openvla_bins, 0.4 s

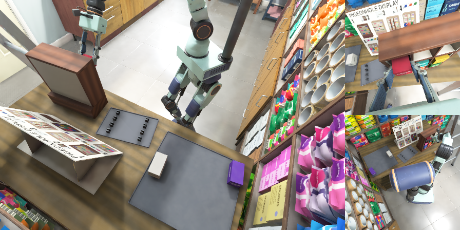R -388 -262 816, -28 92 27, -93 -33 16, 52. Base. Camera 1656, 7 -57 -82

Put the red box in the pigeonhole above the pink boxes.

127 131 130 127 128 128 91 128 128 128
